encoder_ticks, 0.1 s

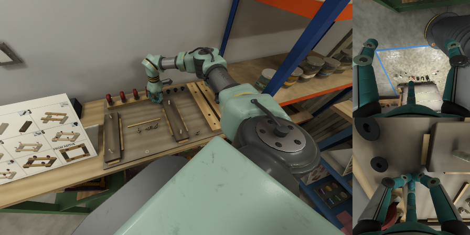R joints 81 42 -100 65 -115 87 53, 587 -355 27, 0 0 -100, -58 81 0, 1, tips 0 -7 147, 7 5 147, -8 5 147. L joints -10 121 12 122 -89 89 -82, 347 396 281, 0 0 -100, 0 -100 0, 142, tips 0 82 147, 71 -41 147, -71 -41 147. Torso joints 429. Base. Head -42 52. Camera 80 -49 597, 45 -42 -79, -68 -74 0
2974,2522,914,2790,743,3037,2650,1,0,-7,147,7,5,147,-8,5,147,1934,3428,2182,3433,1034,3056,1116,142,0,82,147,71,-41,147,-71,-41,147,429,0,0,2048,1565,2640

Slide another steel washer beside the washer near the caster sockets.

2972,2528,914,2772,748,3033,2627,0,0,-2,144,0,0,143,-1,1,143,1934,3428,2183,3434,1034,3056,1117,142,0,82,147,71,-41,147,-71,-41,147,429,0,0,2048,1565,2640
